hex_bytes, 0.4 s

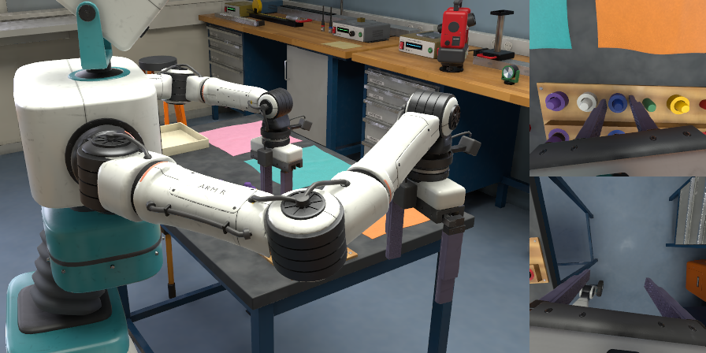R 232 513 829, 0 100 0, 35 0 -94, 128. L 17 634 1315, 0 100 0, 67 0 -74, 52. Base. Camera 628, -1 39 92, 100 2 0

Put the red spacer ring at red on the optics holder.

8008008008008008000007FC8006E780080080097B800800800
